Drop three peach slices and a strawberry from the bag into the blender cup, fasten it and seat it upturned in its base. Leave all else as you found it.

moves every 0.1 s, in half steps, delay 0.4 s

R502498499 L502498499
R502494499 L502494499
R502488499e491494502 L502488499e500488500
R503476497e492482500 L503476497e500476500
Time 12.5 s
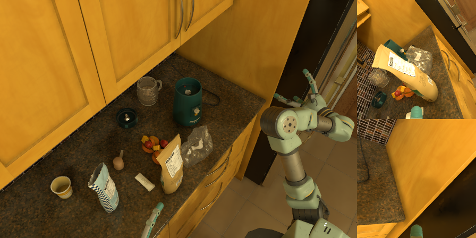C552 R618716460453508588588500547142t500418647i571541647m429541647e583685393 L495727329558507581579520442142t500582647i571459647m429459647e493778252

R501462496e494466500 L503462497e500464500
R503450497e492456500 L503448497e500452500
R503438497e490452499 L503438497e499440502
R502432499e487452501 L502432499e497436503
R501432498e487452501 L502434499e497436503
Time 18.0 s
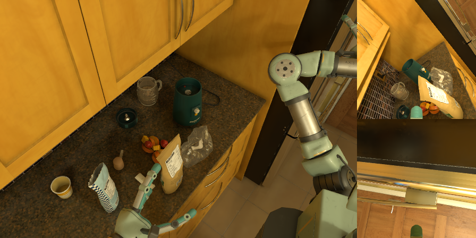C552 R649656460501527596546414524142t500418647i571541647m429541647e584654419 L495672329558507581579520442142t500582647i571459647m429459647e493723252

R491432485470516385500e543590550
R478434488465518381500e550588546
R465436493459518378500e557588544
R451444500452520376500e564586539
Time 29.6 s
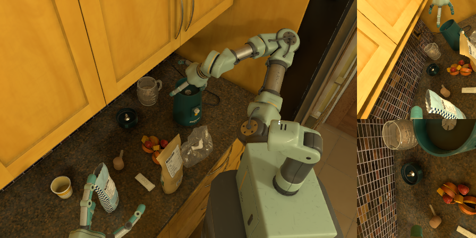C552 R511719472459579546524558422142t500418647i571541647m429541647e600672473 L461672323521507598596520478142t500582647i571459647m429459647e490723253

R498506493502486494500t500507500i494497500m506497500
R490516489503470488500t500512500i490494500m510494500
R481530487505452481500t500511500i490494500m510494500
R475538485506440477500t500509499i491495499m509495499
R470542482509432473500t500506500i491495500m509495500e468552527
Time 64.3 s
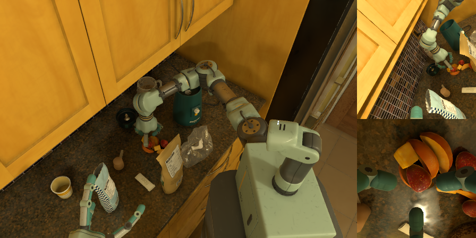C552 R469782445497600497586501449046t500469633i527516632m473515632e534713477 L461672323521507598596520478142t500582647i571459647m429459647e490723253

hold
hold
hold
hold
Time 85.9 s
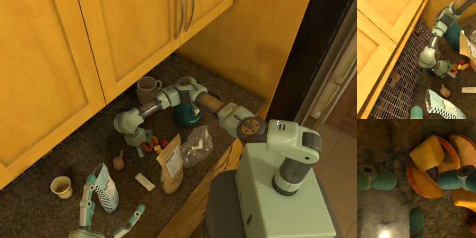C552 R463792441518597518594488469049t500468634i529516634m472516634e514723464 L461672323521507598596520478142t500582647i571459647m429459647e490723253

R489502479489500512500
R491502477486500513500m499500500
R491502479486500515500
R494502482486500513500t500499501m498501501
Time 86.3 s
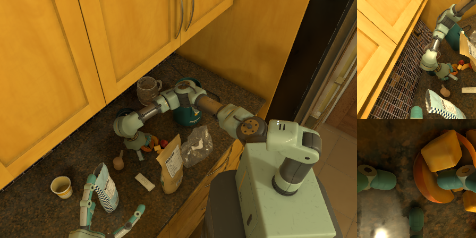C552 R461796439516598516595489472049t500468634i529516634m472516634e513727462 L461672323521507598596520478142t500582647i571459647m429459647e490723253

R495500488491500510500
Rm498501501
hold
Rm497500501
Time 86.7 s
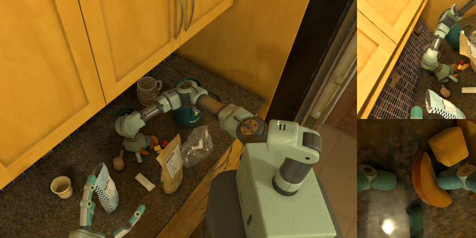C552 R459797435509599509596494472049t500468633i529517634m472516633e515728463 L461672323521507598596520478142t500582647i571459647m429459647e490723253

hold
hold
hold
hold
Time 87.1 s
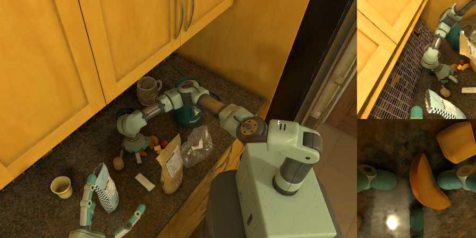C552 R458797434506600506596496473050t500468634i529517634m472517634e517728464 L461672323521507598596520478142t500582647i571459647m429459647e490723253

Rt500499500
hold
hold
hold
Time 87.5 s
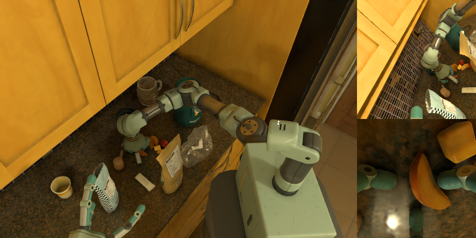C552 R458797434505600506596496473050t500467634i529517634m471516634e517728464 L461672323521507598596520478142t500582647i571459647m429459647e490723253

hold
hold
hold
hold
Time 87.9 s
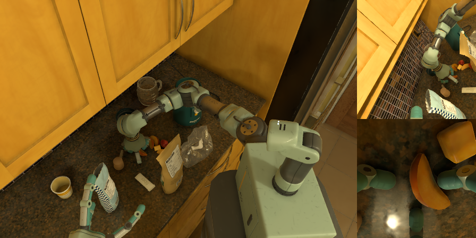C552 R458797434506600505596496473050t500467634i529517634m471516634e517728464 L461672323521507598596520478142t500582647i571459647m429459647e490723253

Rm498501501
hold
hold
hold
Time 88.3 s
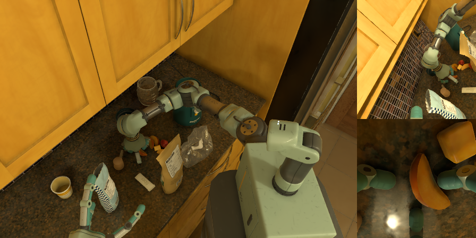C552 R458797434506600505596496473050t500467634i529517634m471516634e517728464 L461672323521507598596520478142t500582647i571459647m429459647e490723253

hold
hold
Rt500500501
hold
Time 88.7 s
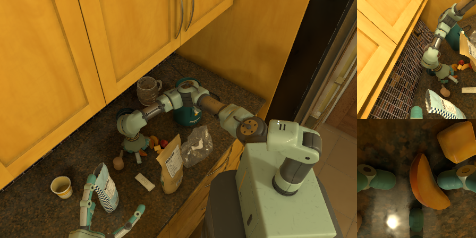C552 R458797434506600505596496473050t500467634i529517634m471516634e517728464 L461672323521507598596520478142t500582647i571459647m429459647e490723253

hold
hold
hold
hold
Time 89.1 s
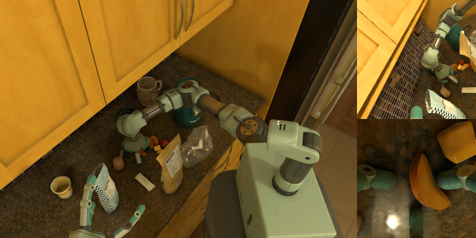C552 R458797434505600505596496473050t500467634i529517634m471517634e517728464 L461672323521507598596520478142t500582647i571459647m429459647e490723253

hold
Rt500499500
Rm499500501
hold
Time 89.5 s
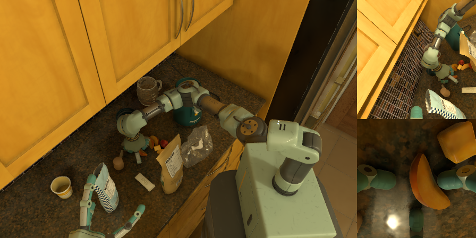C552 R458797434505600506596496473050t500467634i529517634m471517634e517728464 L461672323521507598596520478142t500582647i571459647m429459647e490723253

hold
hold
hold
hold
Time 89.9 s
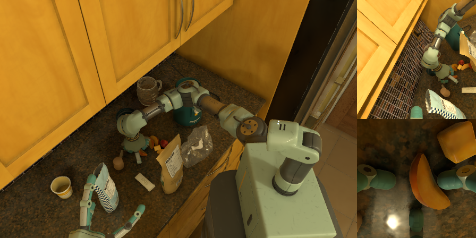C552 R458797434505600505596496473050t500467634i529517634m471517634e517728464 L461672323521507598596520478142t500582647i571459647m429459647e490723253

hold
hold
hold
hold
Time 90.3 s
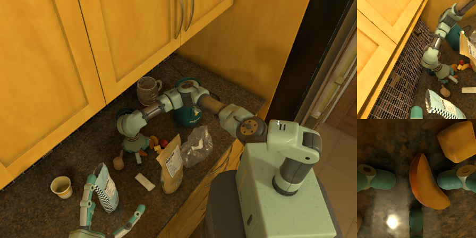C552 R458797434505600505596496473050t500467634i529517634m471516634e517728464 L461672323521507598596520478142t500582647i571459647m429459647e490723253

hold
hold
hold
Rt500504499i496498499m503498500
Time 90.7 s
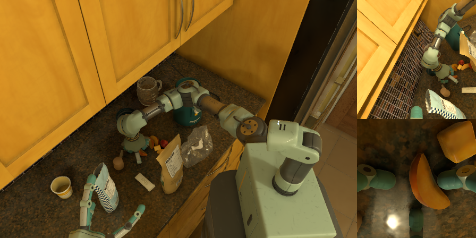C552 R458797434505600505596496473050t500467634i529517634m471516634e517728464 L461672323521507598596520478142t500582647i571459647m429459647e490723253

Rt500505499m504498499
Ri496498499m504498499
Ri495497499m503498499
Ri495497500m505497500
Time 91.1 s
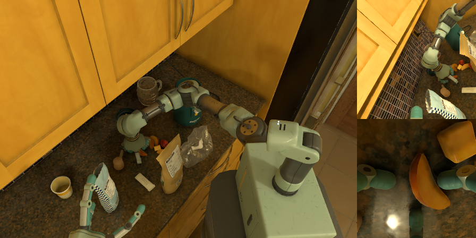C552 R458797434505600505596496473050t500467634i529516634m471516634e517728464 L461672323521507598596520478142t500582647i571459647m429459647e490723253

Rt500501500i495497500
Rt500506500i495497500m505498500
Ri495497500m505497500
Ri500500499m501500500
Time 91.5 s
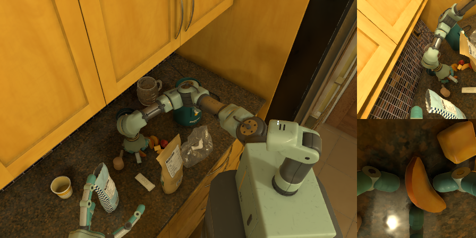C552 R458797434506600506596496473040t500472633i523514633m475514633e517728464 L461672323521507598596520478142t500582647i571459647m429459647e490723253

Rt500500499i497498498m503499498
Rt500501498i494497496m505497497
Rt500503497i491495495m508496495
hold
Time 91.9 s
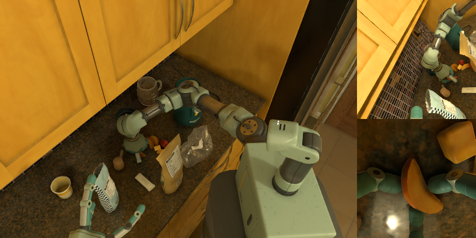C552 R458797434506600506596496473031t500476633i520511634m479512634e517728464 L461672323521507598596520478142t500582647i571459647m429459647e490723253

Rt500504498
Rm506498497
hold
hold
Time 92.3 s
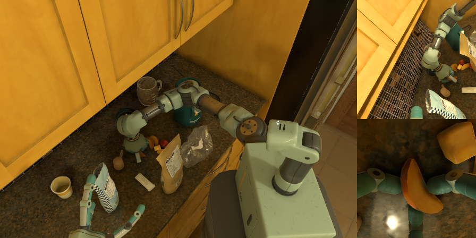C552 R458797434506600506596496473029t500476632i519511632m481510632e517728464 L461672323521507598596520478142t500582647i571459647m429459647e490723253

Rt500503499
hold
hold
hold
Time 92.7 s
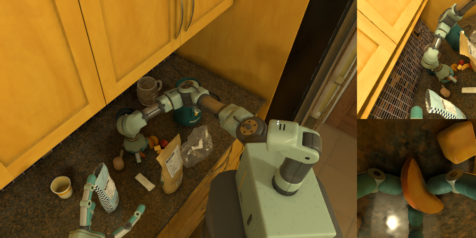C552 R458797434506600506596496473029t500476631i519511632m481510631e517728464 L461672323521507598596520478142t500582647i571459647m429459647e490723253

hold
hold
Ri492495495m506499497
hold
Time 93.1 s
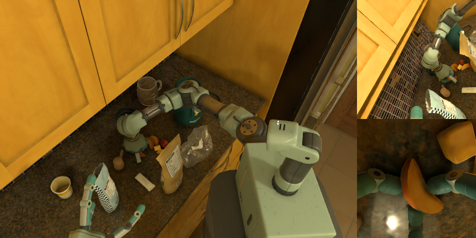C552 R458797434506600506596496473029t500476632i519511632m481510632e517728464 L461672323521507598596520478142t500582647i571459647m429459647e490723253

hold
hold
hold
R503476497
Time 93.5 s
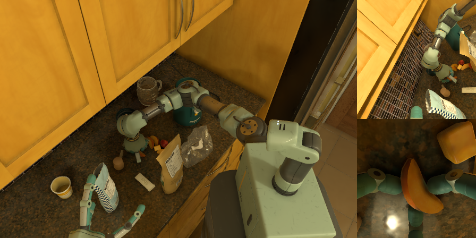C552 R458797434506600506596496473029t500476632i519510632m481510631e517728464 L461672323521507598596520478142t500582647i571459647m429459647e490723253

R502456499m506500498
R503436505501500502500
R505430514502502507500
R508430539507502514500
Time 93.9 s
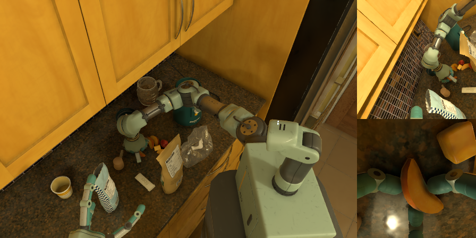C552 R458797434506600506596496473029t500476632i519510632m481510631e517728464 L461672323521507598596520478142t500582647i571459647m429459647e490723253

R510434565512504524500
R513436592516506533500
R516438607521506539500
R515438616522508543500
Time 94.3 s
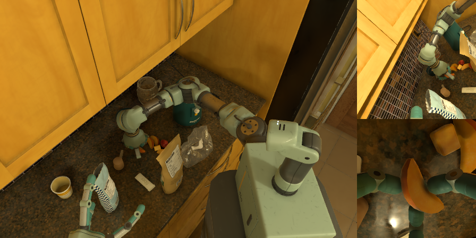C552 R458789435504600506596498472029t500476632i519510632m481510632e517724466 L461672323521507598596520478142t500582647i571459647m429459647e490723253

R516440620524508543500
R514438621522508543500
R513440623522508543500
R513440623522510541500
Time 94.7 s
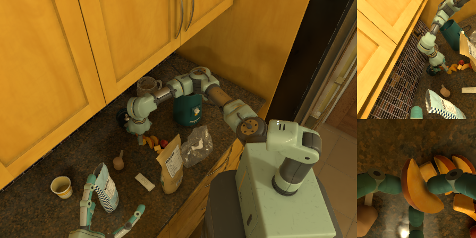C552 R460779450487598516594517470029t500476632i519510632m481510632e528718474 L461672324521507598596520478142t500582647i571459647m429459647e490723253

R513440625523512539500
R513440625523512537500
R512442627522514537500
R512442627520514536500
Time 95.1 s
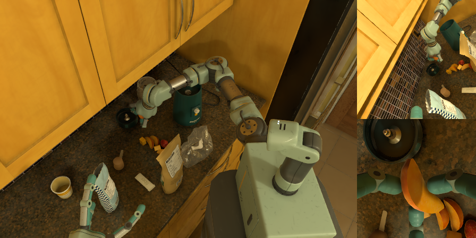C552 R461770470466590529585542469029t500476632i519510632m481510632e544711481 L461672323521507598596520478142t500582647i571459647m429459647e490723253

R511444625520516534500
R511448618519516532500
R509458610518514527500e526492503
R503480585513510522500e510502501
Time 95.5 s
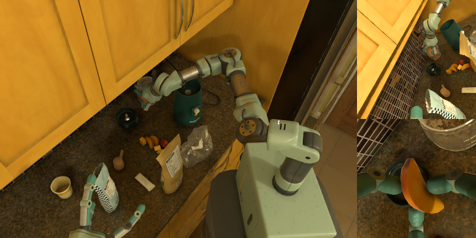C552 R463762488453578540574560470029t500476632i519510632m481510632e557702484 L461672324521507598596520478142t500582647i571459647m429459647e490723253

R497506561509508515500
R492528537
R492538523
R493530511
